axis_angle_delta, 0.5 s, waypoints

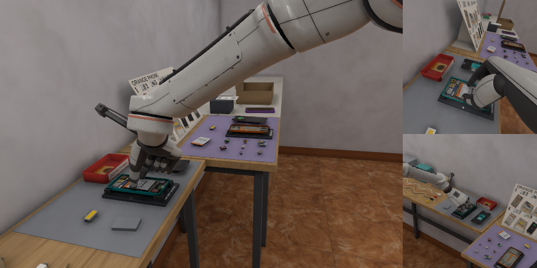R 771 60 45, 40 21 -89, 40 -91 -3, 14, tips 21 42 177, 22 90 179, 9 64 89, -14 61 80, -31 59 72. Camera 199 419 409, 63 -69 -35, -75 -66 -5

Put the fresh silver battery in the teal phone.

position: 0.1 0.3 -0.2; rotation: -0.91 0.41 -0.02 2.3; gripper: 0.0; thumb: 0.1 1.5 -0.4; index: 0.2 -1.4 -0.4; middle: 0.0 0.0 0.0; ring: 0.0 0.0 0.0; little: 0.1 0.0 0.0
